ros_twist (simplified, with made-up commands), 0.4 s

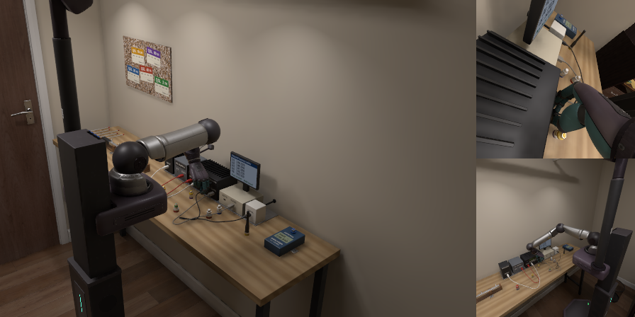R 535 230 46, 6 9 -99, -19 -98 -10, 7, tips 15 36 124, 24 58 126, 7 59 125, -10 42 56, -22 42 51. Base. Camera -537 -1163 969, 62 67 -40, 74 -67 4

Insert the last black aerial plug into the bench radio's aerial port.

twist: {linear: {x: 0.018, y: 0.002, z: 0.002}, angular: {x: 0.00, y: 0.00, z: 0.00}}
gripper: {position: 0.000}
thumb: {thumb_x: 0.000, thumb_y: 0.014, thumb_z: -0.008}
index: {index_x: -0.001, index_y: -0.007, index_z: -0.003}
middle: {middle_x: -0.001, middle_y: -0.005, middle_z: -0.003}
ring: {ring_x: 0.001, ring_y: 0.004, ring_z: -0.004}
little: {little_x: 0.000, little_y: 0.000, little_z: 0.000}
cmd_vel: {linear: {x: 0.000, y: 0.000}, angular: {z: 0.000}}
